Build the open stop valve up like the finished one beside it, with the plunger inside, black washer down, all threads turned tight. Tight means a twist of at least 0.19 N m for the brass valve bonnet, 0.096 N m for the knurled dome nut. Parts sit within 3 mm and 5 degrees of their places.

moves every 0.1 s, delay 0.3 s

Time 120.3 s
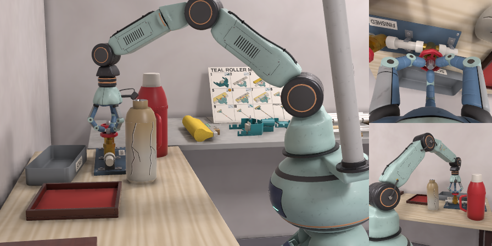C511 R436583648500600500508500400023t500480632i517510632m483510632e514488624

R500500500500469500500
hold
hold
hold
Rt500505500i496498500m504498500
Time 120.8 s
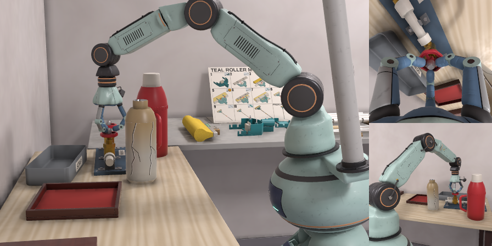C511 R436583648500600500562500422023t500480632i517510632m483510632e514489624

hold
Rm504498500
Rt500504500i496498500m504498500
Ri496498500m504498500
Rt500499500i499500500m501500500
Rt500504496i493496494m507496494
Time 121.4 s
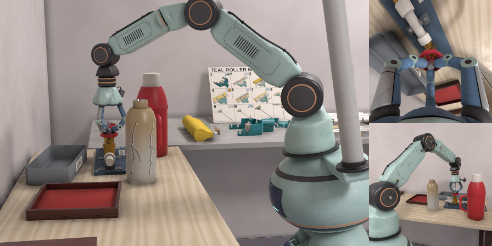C511 R436583648500600500562500421013t500486633i513507633m488507633e514489624

Rt500509492i486492488m514492488
Rt500513491i482490485m518490485
Rt500512492m517490486
R500500500500511500500t500509494i487493490m513492490
R500500500500531500500t500508495i488493491m512493491
R500500500500545500500
R500500500500549500500t500509494i487493490m513492490
R500500500500551500500t500510493i485492488m514491488
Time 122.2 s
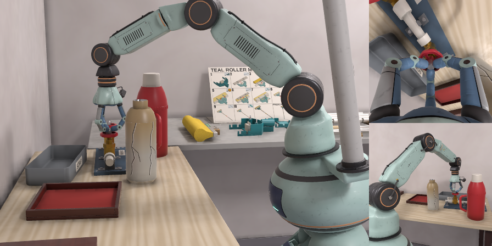C511 R436583648500600500543500410012t500486631i513507632m488507632e514489624

R500500500500550500500t500511492i483491486m516490486
R500500500500550500500t500512491m517490485
R500500500500550500500
R500500500500550500500t500512492
R500500500500550500500
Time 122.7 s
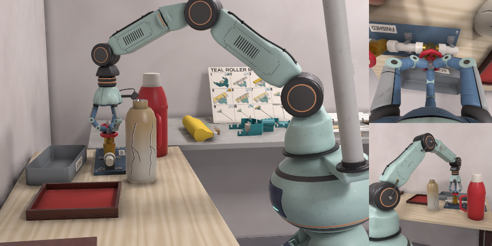C511 R437583648500600500445500417012t500486631i513507632m488507632e514489624

R500500500500550500500
R500500500500551500500
R500500500501551500500
R500500500501550500500
R500500500500550501500
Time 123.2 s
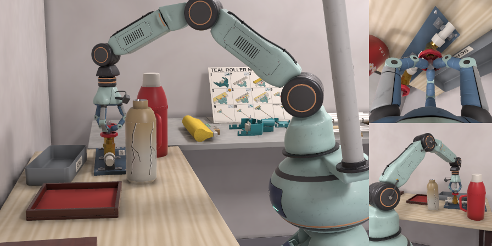C511 R437583648500600500401500486012t500487631i513507632m488507632e514489624

R500500500500550501500
R499500500500550500500
R499500500500551500500
R500500500500550500500
R500500500500551500500
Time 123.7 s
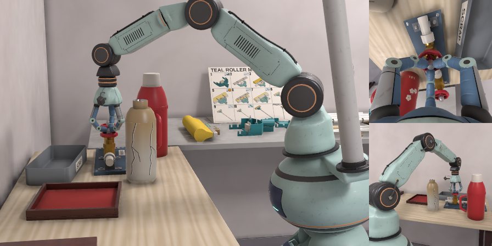C511 R437583648500600500431500573012t500487631i512507632m488507632e514489624

R500500500500544500500
R500500501500533500500
R500500501501524500500
R500500500501522500500t500508494i487493490m513492489
R500500500500522501500t500509494i486493489m513491488
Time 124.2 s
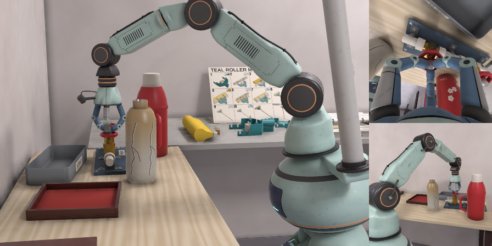C511 R437583648500600499507501600012t500487631i513507632m488507632e514489624

R499500500500522501500t500510493i483492487m515490487
R499500500500522500500t500511493i482493486m515488486
R499500500500523500500t500512492i481493485m516488485
R499500501500523500500m515487485
R499500501500523500500
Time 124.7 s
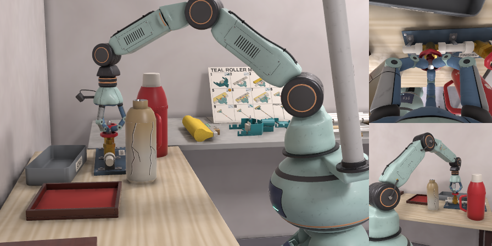C511 R437583648500600500551500586012t500487631i514505632m489508632e514488624

R499500501500522500500
R499500501500523500500
R499500501500523500500
R500500501500523500500i480496485m514484485
R500500501501518500500
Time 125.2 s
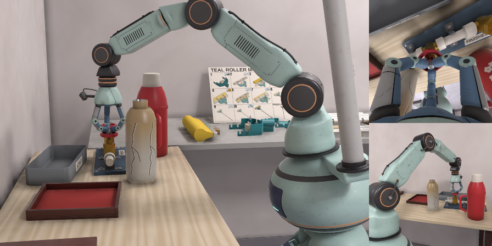C511 R437583648500600500582500557012t500487632i514504632m490510632e514488624

Ri478498485m512482485
R500501501500502500500
hold
Ri478499485m512481485
R500501501500506500500
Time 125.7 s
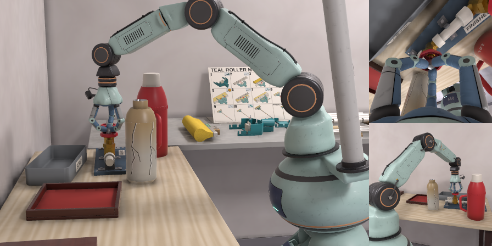C511 R436583648500600500592500540012t500487631i515503632m491510632e514488624

R500501501500516500500i477500485m512480484
R500501501500518499500
hold
R500501500500503500500i477503485m511478484
hold
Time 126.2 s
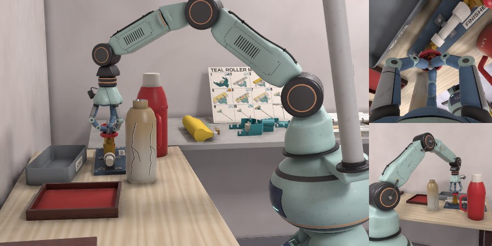C511 R436583648500600500597500524012t500487632i514501632m490511632e514488624

hold
Rt500506496i488502493m507488492
Rt500500499i500499500m501500500
Rt500498500i502501500m498501500
Rt500496500i504502500m496502500
Rt500493501i506505501m493502501
Ri503506501m494500501
Rt500497501i501506501
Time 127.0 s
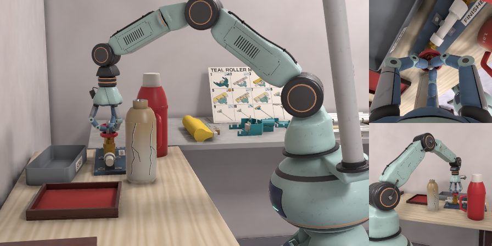C511 R436583648500600500598500521017t500484632i516502632m488512632e514489624

Rm498498500
Ri500503500
hold
Ri500501500
hold
